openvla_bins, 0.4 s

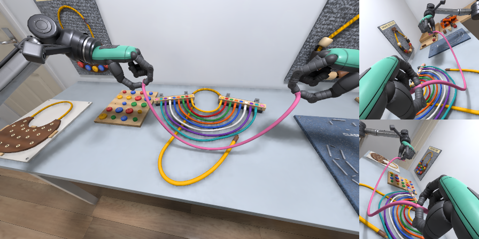R 259 -57 296, -50 50 71, -76 -65 -8, 0, tips 17 37 106, 19 54 109, 6 45 63, -10 43 56, -22 42 51. L -92 -91 356, 50 66 57, -87 42 27, 0, tips 18 -38 105, 19 -55 108, 7 -45 63, -10 -43 56, -22 -42 51. Base. Head 10 27. Camera 377, -5 -72 -69

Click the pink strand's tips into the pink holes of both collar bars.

128 128 128 128 128 128 1 128 128 128 128 128 128 128 128 128 128 128 128 128 128 128 128 128 128 128 128 128 0 128 128 128 128 128 128 128 128 128 128 128 128 128 128 128 128 128 128 128 128
